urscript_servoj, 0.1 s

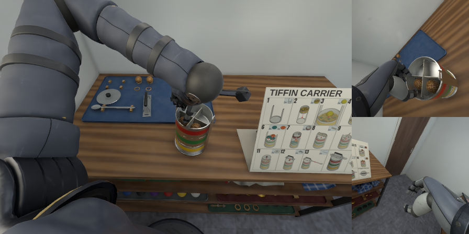R joints -43 48 113 129 86 -101 21, 208 -550 323, 35 -1 -94, 80 -52 30, 26, tips 15 26 124, 24 67 125, 6 67 125, -10 40 66, -21 39 59. L joints 121 36 -113 132 79 -98 118, 424 180 179, -9 15 -98, -86 -51 0, 24, tips 15 -20 124, 15 -74 126, 7 -43 74, -10 -40 66, -22 -39 60. Torso joints 624. Head 30 49. Camera 118 39 543, 57 33 -75, 50 -87 0
servoj([-0.7436, 0.8434, 1.9772, 2.2484, 1.4970, -1.7675, 0.3712]) # right
rq_move(186) # right
set_thumb([0.015, 0.026, 0.124]) # right
set_index([0.024, 0.067, 0.125]) # right
set_middle([0.006, 0.067, 0.125]) # right
set_ring([-0.010, 0.040, 0.066]) # right
set_little([-0.021, 0.039, 0.059]) # right
servoj([2.1066, 0.6309, -1.9785, 2.2968, 1.3704, -1.7052, 2.0571]) # left
rq_move(191) # left
set_thumb([0.015, -0.020, 0.124]) # left
set_index([0.015, -0.074, 0.126]) # left
set_middle([0.007, -0.043, 0.074]) # left
set_ring([-0.010, -0.040, 0.066]) # left
set_little([-0.022, -0.039, 0.060]) # left
set_torso([0.624])
set_head([0.5199, 0.8487])

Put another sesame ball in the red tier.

servoj([-0.7439, 0.8446, 1.9791, 2.2476, 1.4979, -1.7687, 0.3715]) # right
set_thumb([0.015, 0.025, 0.124]) # right
set_index([0.024, 0.066, 0.125]) # right
set_middle([0.006, 0.067, 0.126]) # right
servoj([2.1757, 0.6510, -1.9305, 2.2753, 1.4516, -1.7343, 1.9901]) # left
set_thumb([0.014, -0.020, 0.124]) # left
set_middle([0.007, -0.044, 0.074]) # left
set_ring([-0.010, -0.040, 0.065]) # left
set_little([-0.021, -0.039, 0.060]) # left
